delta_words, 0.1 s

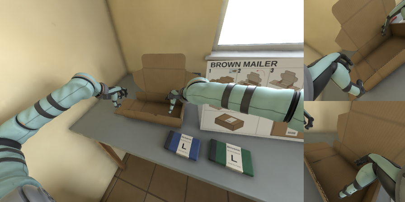R 35 376 394, -46 89 3, -1 -4 100, 81, tips 13 -9 104, 18 87 105, 3 89 105. L -184 337 404, 19 98 2, -34 9 -94, 31, tips 13 -9 91, 13 -70 92, 5 -37 62. Base. Head 29 28. Camera 458, -8 65 75, 99 13 0

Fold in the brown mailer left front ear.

R left 8 down 16 away 10 tipnear 1 cw 1 tipleft 1 close 1t501499499i500502499m500501500 L right 0 tipaway 0 open 1t500500500i500500500m501500500 B500500500
